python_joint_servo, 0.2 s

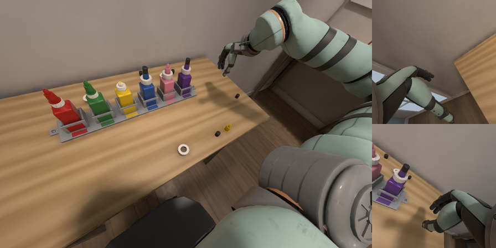R joints 139 121 -111 125 -129 84 -150, 476 -431 145, 0 0 -100, 94 -34 0, 28, tips 13 19 105, 17 60 106, 3 59 105. L joints 117 115 -61 120 132 -112 88, 441 387 285, 0 0 -100, -95 -30 0, 81, tips 13 10 103, 18 -89 104, 3 -90 105. Torso joints 118. Base. Camera 216 -47 405, 38 -41 -83, -53 -83 17
right.servo_j([2.419, 2.110, -1.940, 2.184, -2.255, 1.460, -2.615])
right.gripper.move(0.028)
right.move_thumb(0.013, 0.019, 0.105)
right.move_index(0.017, 0.060, 0.106)
right.move_middle(0.003, 0.059, 0.105)
left.servo_j([2.045, 2.006, -1.063, 2.095, 2.299, -1.963, 1.529])
left.gripper.move(0.081)
left.move_thumb(0.013, 0.010, 0.103)
left.move_index(0.018, -0.089, 0.104)
left.move_middle(0.003, -0.090, 0.105)
torso.move(0.118)
base.move(0.000, 0.000, 0.000)

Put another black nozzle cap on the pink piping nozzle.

right.servo_j([2.451, 2.245, -2.006, 2.142, -2.254, 1.419, -2.769])
right.move_middle(0.003, 0.060, 0.105)
left.servo_j([2.042, 2.006, -1.066, 2.097, 2.293, -1.958, 1.527])
